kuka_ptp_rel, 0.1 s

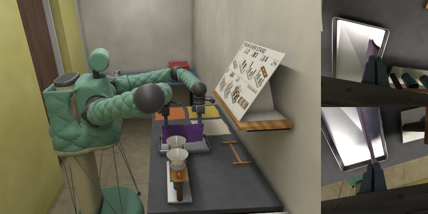R joints 127 50 -118 142 105 -82 87, 475 -195 997, -1 -15 -99, -6 -99 15, 3. L joints 96 13 -88 99 -83 83 -96, 677 -206 996, -1 -16 -99, -5 -99 16, 2. Torso joints 578. Base. Camera 398 -1450 1626, 4 93 -38, 100 -6 -6

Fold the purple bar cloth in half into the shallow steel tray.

R: PTP_REL {A1 -0.13, A2 1.06, A3 -0.63, A4 0.04, A5 -0.76, A6 -0.92, A7 -1.11}
R: GRIP(5.8)
L: PTP_REL {A1 -0.36, A2 -0.84, A3 -0.03, A4 -0.82, A5 -0.36, A6 -0.56, A7 0.25}
L: GRIP(0.0)
